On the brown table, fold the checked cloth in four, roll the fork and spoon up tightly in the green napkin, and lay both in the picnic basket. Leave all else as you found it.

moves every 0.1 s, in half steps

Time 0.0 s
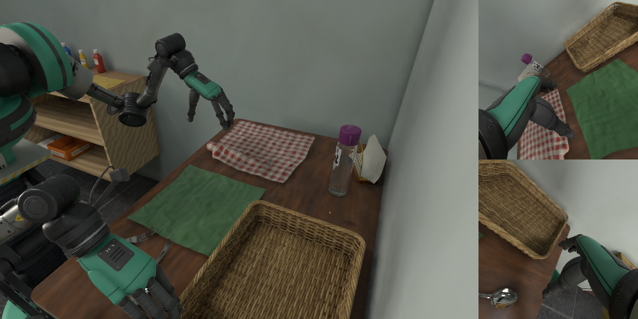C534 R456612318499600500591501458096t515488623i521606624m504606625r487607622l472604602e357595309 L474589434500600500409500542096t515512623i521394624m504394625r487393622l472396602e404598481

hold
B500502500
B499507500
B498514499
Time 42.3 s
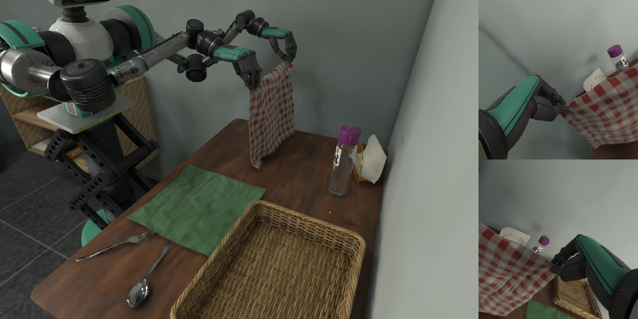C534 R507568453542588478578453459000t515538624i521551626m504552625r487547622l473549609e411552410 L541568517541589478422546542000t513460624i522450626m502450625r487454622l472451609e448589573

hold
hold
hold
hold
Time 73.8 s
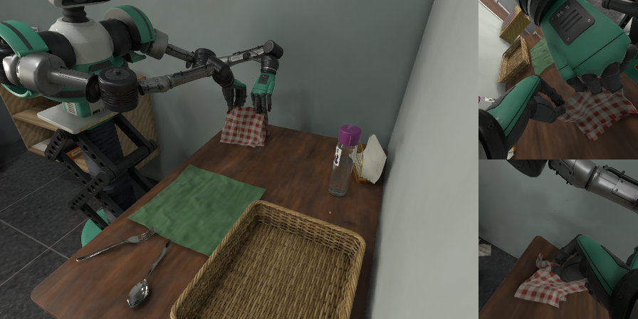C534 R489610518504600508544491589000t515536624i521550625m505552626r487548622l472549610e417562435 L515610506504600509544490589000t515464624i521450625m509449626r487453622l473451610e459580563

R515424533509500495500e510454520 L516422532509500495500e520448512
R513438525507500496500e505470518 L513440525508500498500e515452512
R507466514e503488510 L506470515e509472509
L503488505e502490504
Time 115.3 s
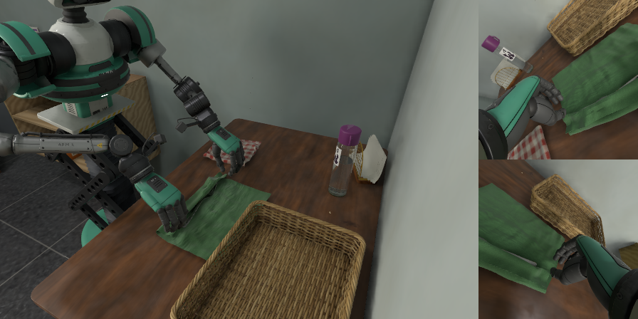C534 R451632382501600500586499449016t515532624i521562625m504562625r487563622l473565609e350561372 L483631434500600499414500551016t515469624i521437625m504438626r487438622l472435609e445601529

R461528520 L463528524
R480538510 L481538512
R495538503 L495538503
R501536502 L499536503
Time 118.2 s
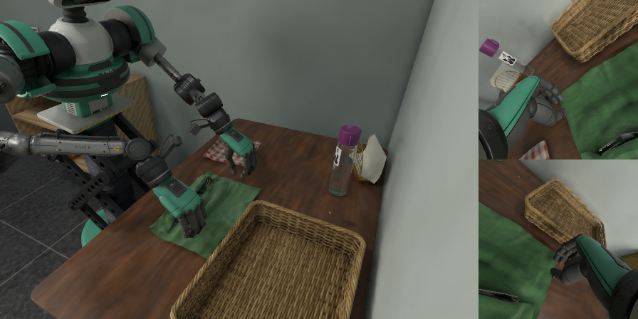C534 R466630374499600501587501451016t515531625i521562625m504562625r487563622l473565609e362562374 L496629427499600501413499549016t515469624i521438625m504438625r487438622l472435609e448594519

R528500484 L528498485
R509498495
hold
hold
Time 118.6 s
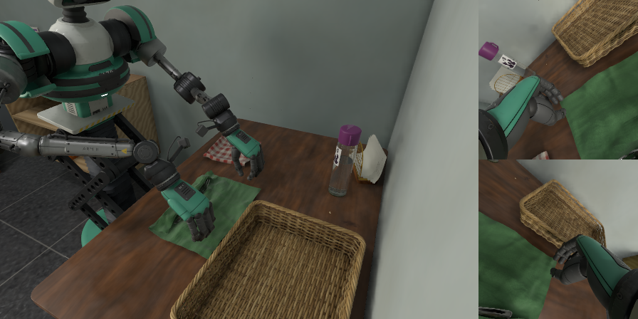C534 R470630372500600500587501451016t515531625i521562625m504562625r487563622l473565609e366562375 L499629425500600500413500549016t515469624i521438625m504438625r487438622l472435609e448592517

R499514498t500497500i500503500m500503500r500503500l500502500 L502514499t500503500i500497500m500497500r500496500l500497500
R501530497t500492500i500508500m500509500r500508500l500508500 L505530497500498500500t500509500i500491500m500491500r500491500l500491500
R501544497t500488500i500512500m500513500r500511500l500512500e509510504 L505544497t500512500i500488500m500488500r500490500l500488500
R503546496499498498500r500509500 L504548500r500491500
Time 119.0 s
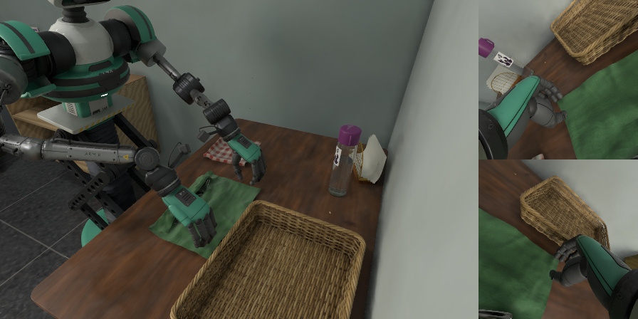C534 R470635372500600500587501451031t515524625i521570625m504571625r487570622l473573609e367564376 L500634425500600500413500549032t515477624i521429625m504429625r487429622l472427609e448593516

R501542497 L503544501l500495500
R500536500r500502500 L502536499
R500526500 L499526498
R500518500 L500518500498498501500
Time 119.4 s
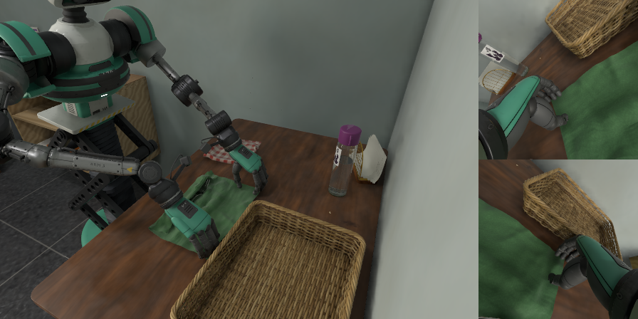C534 R470643371500600500588500452041t515519625i521575625m504576625r487575622l473577609e368567377 L501642425500600500413500549041t515481624i521425625m504425625r487424622l472422609e446595515

R500510500 L501508502
Rt501500500 L499506503500500500500
Lm500499500
hold
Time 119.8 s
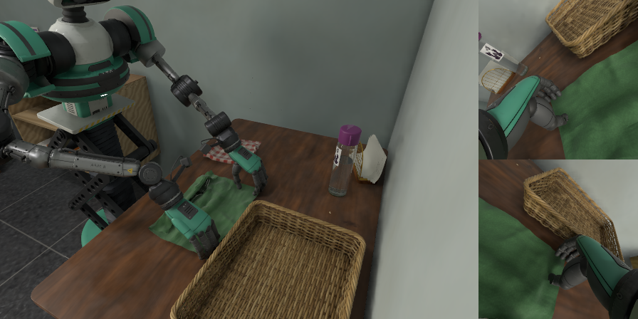C534 R470643371500600500588500452042t514519624i521575625m504576625r487575622l473577609e368567377 L501643425500600499412500548041t515481624i521425625m504425625r487424622l472422609e446595516

Lt500501500
R500508500501500502500 L500508500
R500510500502500504500t501499500 Lt501501500
Lm500499501
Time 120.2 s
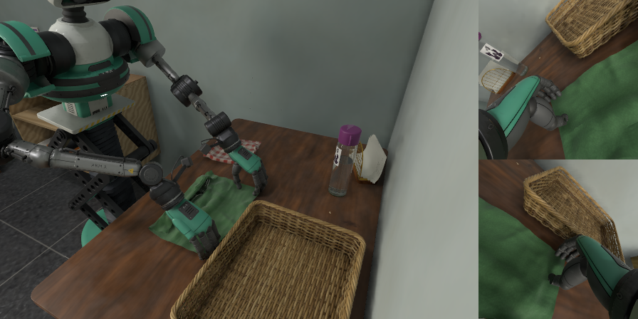C534 R470643371499600501588501452042t514518624i521575625m504575625r487575622l473577609e369567377 L501643425500600499412500548042t515481624i521425625m504425625r487424622l472422609e446595515

L501508502
Lt501501501
Rt502500500i500501501m500500501
hold
L501510502
R497512499t499500500 L500512500501500502500t501502500
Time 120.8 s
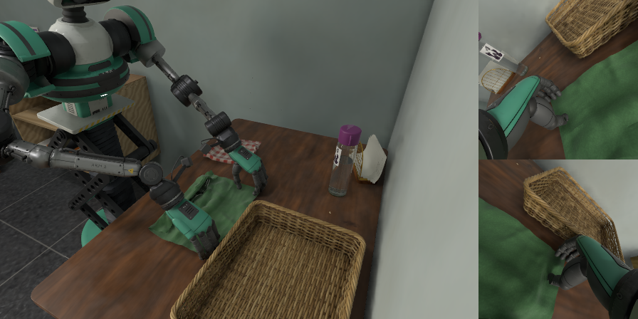C534 R470643371500600500588501452042t516518624i521574626m504575625r487575622l473577609e369567377 L501643425500600500412500548041t515481625i521425625m504425625r487424622l472422609e446595515

Rt499500500
Ri500502500m500501501
hold
Rt499500500
Rt499503500i500498500m500498500r500497500l499497500 Lt500498500i500502500m500502500r500503500l500503500
Rt499505500i500495500m500495500r500495500l499494500 Lt500495500i500504500m500505500r500505500l500505500
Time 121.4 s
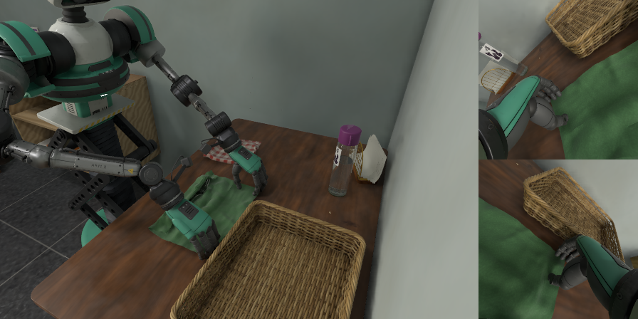C534 R470643371500600500588500452040t515519624i521574625m504574625r487574622l472576609e369567377 L501643425500600499412500548040t515481624i521426625m504426625r487426622l472424609e446595515

Rt500505500r500495500 Li500505500r500506500
Rt500504500i500495500m500495500r500495500l500494500 Lt500495500i500504500m500504500r500506500l500505500
Rt500504500i500495500m500495500r500495500l500495500 Lt500495500i500504500m500504500r500506500l501505500
Rt500504500i500495500r500495500l500495500 Lt501495500i500504500m500504500r500506500l501505500
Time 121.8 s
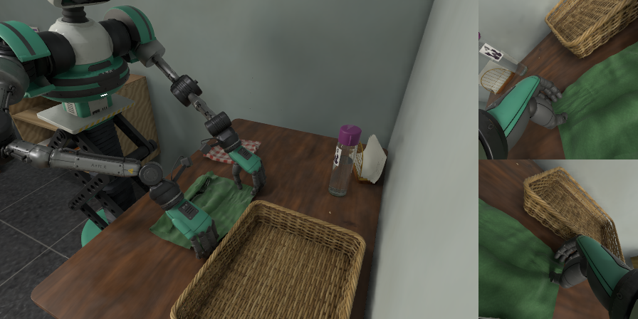C534 R470643371499600501588501452029t515523624i521567625m504567625r487567622l472568609e369567377 L500643425499600499412500548031t514478625i521431625m504432625r487434622l472430609e446595515

Rt500504500i500495500m500496500r500495500l500495500 Lt501495500i500504500m500504500r500506500l500505500
Rt500505500i500495500m500496500r500495500l500495500 Lt501494500i500504500m500504500r500506500l500505500
Rt500505500i500495500m500496500r500495500l500495500 Li500504500m500504500r500506500l500505500
Rt500505500i500495500m500496500r500495500l500495500 Lt500494499i500504500m500504500r500506500l500505500
